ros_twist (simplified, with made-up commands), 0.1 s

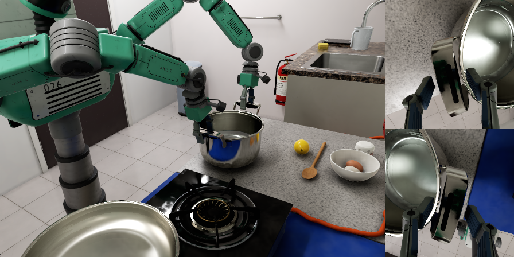R 459 217 172, 7 24 -97, -8 -97 -25, 52. L 484 520 169, 3 -25 -97, -8 -96 25, 52. Base. Camera 900 -536 621, -49 75 -44, 85 52 -5

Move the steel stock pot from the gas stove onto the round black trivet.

right_twist: {linear: {x: -0.021, y: -0.032, z: 0.121}, angular: {x: 0.00, y: 0.00, z: 0.00}}
right_gripper: {position: 0.092}
left_twist: {linear: {x: -0.017, y: 0.033, z: 0.122}, angular: {x: 0.03, y: 0.02, z: 0.00}}
left_gripper: {position: 0.092}
cmd_vel: {linear: {x: 0.000, y: 0.000}, angular: {z: 0.00}}
